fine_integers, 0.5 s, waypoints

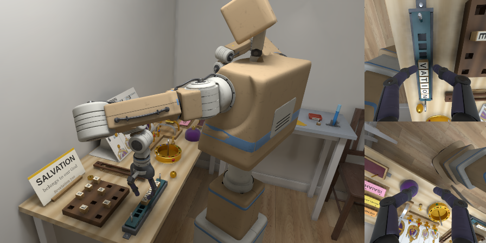R 323 -280 219, 0 0 -100, -77 63 0, 34, tips 0 -26 146, 0 25 147. L 217 345 76, 0 -1 -100, 92 38 0, 31, tips 0 24 146, 0 -24 147. Base. Camera -356 808 725, 59 -69 -42, -75 -66 4
32303,-28011,21932,-13454,28380,-60,3399,0,-2551,14607,0,2508,14676,21726,34455,7620,17446,26048,-60,3135,0,2431,14561,0,-2364,14650,0,0,0

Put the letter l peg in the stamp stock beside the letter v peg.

32300,-27948,21949,-13451,28373,-53,3377,0,-2571,14613,0,2475,14702,33040,50012,7924,17574,26021,-40,3356,0,2522,14562,0,-2454,14644,11,-1,-3
